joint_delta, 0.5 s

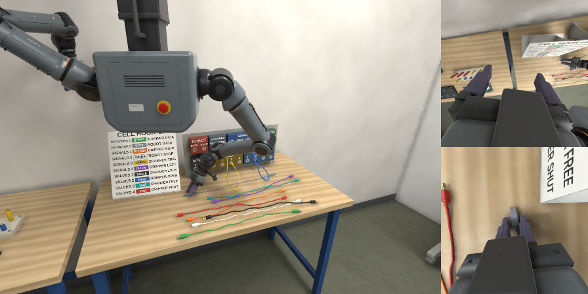R joints 12 40 -61 102 -56 -24 4, 200 -73 18, -21 48 -85, 91 41 0, 24. L joints 38 137 -11 135 -77 47 123, 243 438 572, 10 -1 -99, 2 -100 2, 94. Torso joints 589. Base. Camera -850 -263 714, 93 2 -38, 2 -100 0

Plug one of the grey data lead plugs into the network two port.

R485527512541506495527477 L500500500501500501501500
